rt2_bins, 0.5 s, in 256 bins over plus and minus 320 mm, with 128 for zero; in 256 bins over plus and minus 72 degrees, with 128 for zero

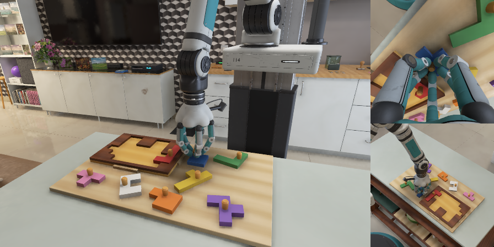R 485 -62 43, 0 0 -100, 99 10 0, 19, tips 0 -18 146, 17 -5 147, 10 14 147, -10 14 147, -17 -5 147. Camera 1006 219 376, -79 -47 -38, -50 87 -3

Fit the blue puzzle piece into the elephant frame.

0 128 127 130 128 128 125 255 128 129 128 125 129 127 127 126 127 129 126 127 130 129 127
